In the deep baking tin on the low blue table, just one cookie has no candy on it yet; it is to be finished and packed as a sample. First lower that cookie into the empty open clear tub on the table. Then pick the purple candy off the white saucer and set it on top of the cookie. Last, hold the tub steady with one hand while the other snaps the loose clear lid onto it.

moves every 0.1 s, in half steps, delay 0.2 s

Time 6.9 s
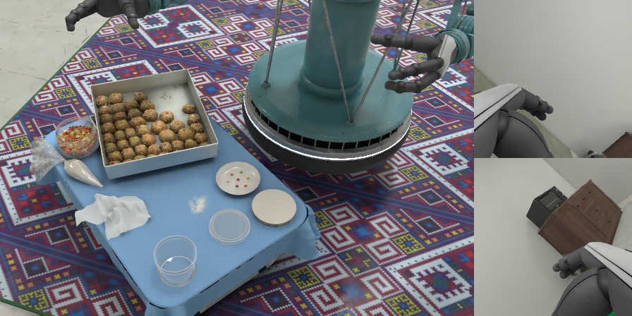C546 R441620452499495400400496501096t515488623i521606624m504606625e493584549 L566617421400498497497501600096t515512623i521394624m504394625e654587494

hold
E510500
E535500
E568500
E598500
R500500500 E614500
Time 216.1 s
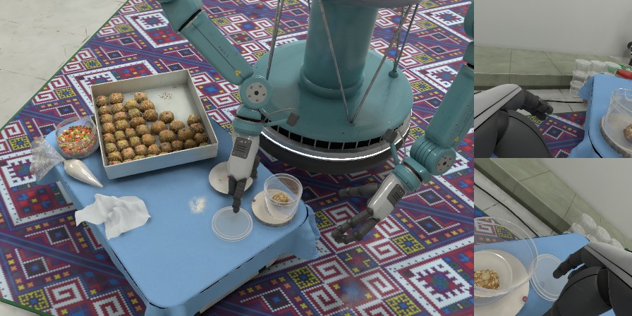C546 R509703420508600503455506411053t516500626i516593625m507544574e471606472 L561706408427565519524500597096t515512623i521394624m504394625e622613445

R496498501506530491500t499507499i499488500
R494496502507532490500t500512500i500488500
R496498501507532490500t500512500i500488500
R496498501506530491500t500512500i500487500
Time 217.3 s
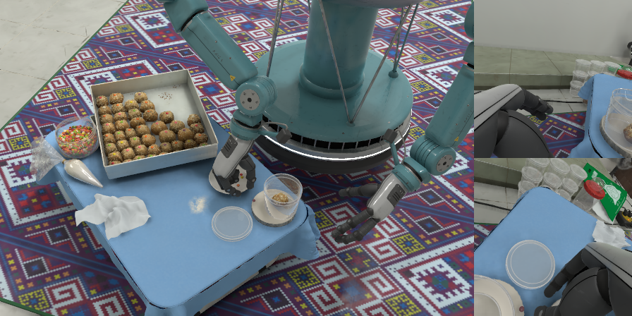C546 R507702421532595501413530461006t515530624i516559626m507544574e472608474 L561706408427565519525500597096t515512623i521394624m504394625e622613445

R494498502506532491500t501510497i501492497m500500498
R495498504506530491500t499500500i499503500m499500500
R497498502507530490500t500502500i500500499
R497498502507530490500t500505499i500496499m500500499e499498498
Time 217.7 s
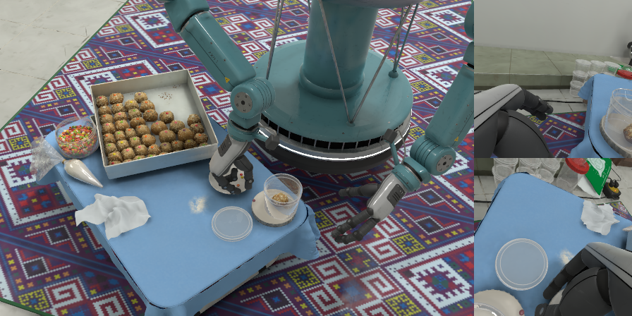C546 R507701421539592497409538484000t516536623i517552624m507543573e473608475 L560706408427565519525500597096t515512623i521394624m504394625e622613445

R496498501506532491500t501513496i502487495m500500497
R494498502506532491500t501512496i502489496
R497498502505530489500t499496502i498508502m500500502
R497498502506526491500m500500502
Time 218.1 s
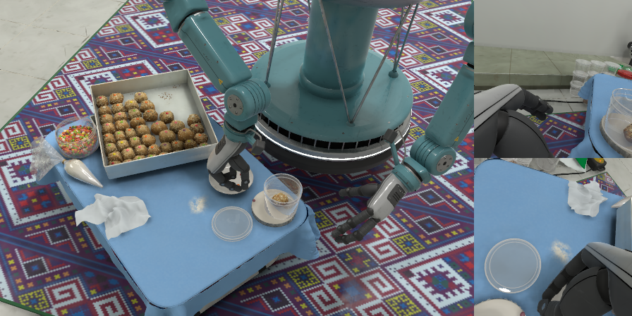C546 R506701422544589492411545506000t516540622i517550623m506544572e473608475 L561706408427565519524500597096t515512623i521394624m504394625e622613445

R498500501505520494500t500495502i499508503m500500502
R507506500502512496500i499504501m500500501
R513512498
R519516496
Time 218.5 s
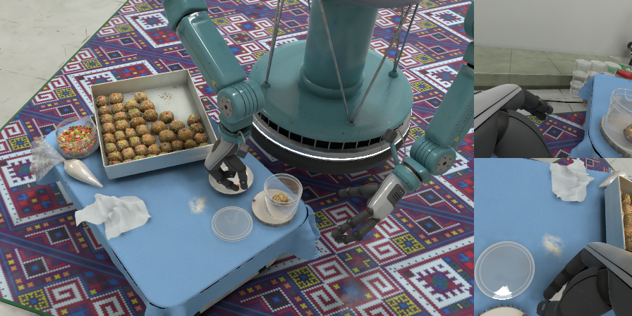C546 R506701422548587487416549523000t515535624i516558626m506544574e474609476 L560706408427565519525500597096t515512623i521394624m504394625e622613445

R519518496i500501500
R520516497
R516514498
R512508499
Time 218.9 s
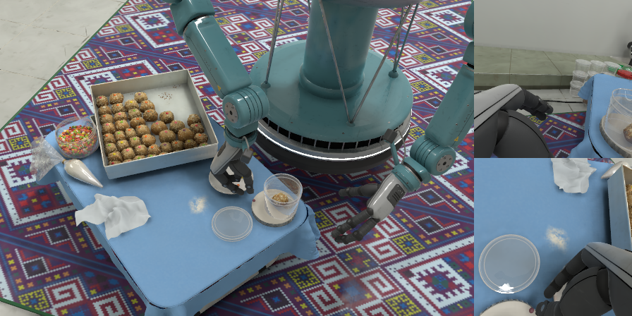C546 R510704421548587486417550524002t515535625i516559625m506544574e479610474 L560706408427565519525500597096t515512623i521394624m504394625e622613445

hold
hold
hold
R500506497
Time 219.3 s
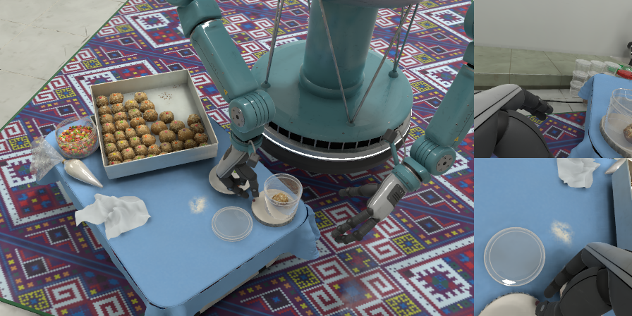C546 R512705421548587486417550524002t516535625i516559625m506544574e481610473 L561706408427565519524500597096t515512623i521394624m504394625e622613445

R501510494
R502512493
R505512496
R506510498
R506506498
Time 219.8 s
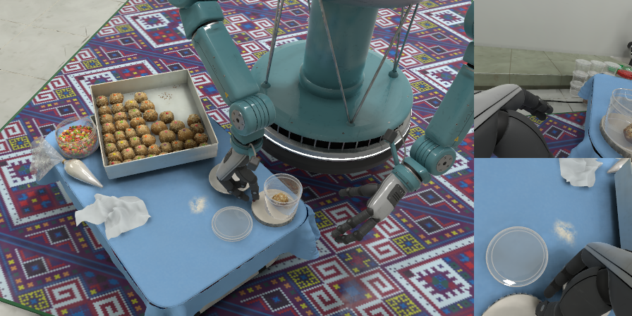C546 R512708420548587486417550524002t516535625i516559625m506544574e483610472 L561706408427565519525500597096t515512623i521394624m504394625e622613445

R503506500
R503504500
hold
hold
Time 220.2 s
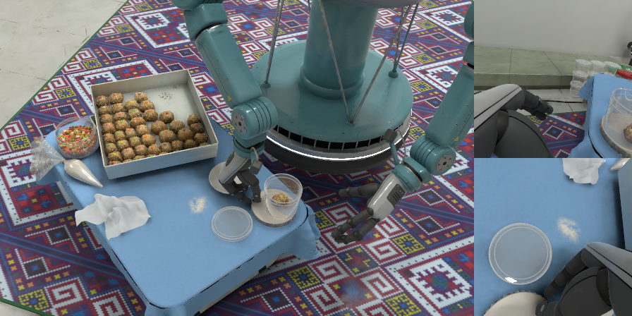C546 R513709420548587486417550524002t516535625i516559625m506544574e485610471 L560706408427565519524500597096t515512623i521394624m504394625e622613445

hold
R500502500
hold
R500502500
hold
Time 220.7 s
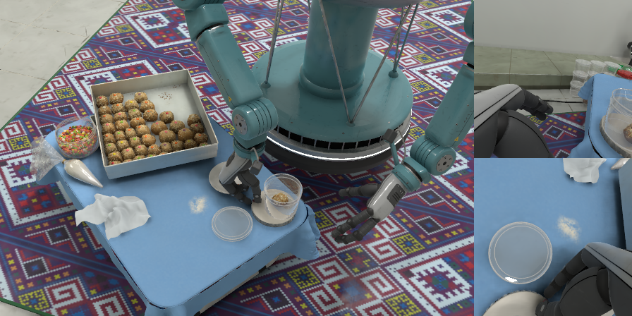C546 R513709420548587486417550524002t516535625i516559625m506544574e485610471 L561706408427565519525500597096t515512623i521394624m504394625e622613445

hold
R501500502
hold
hold
Ri499502501
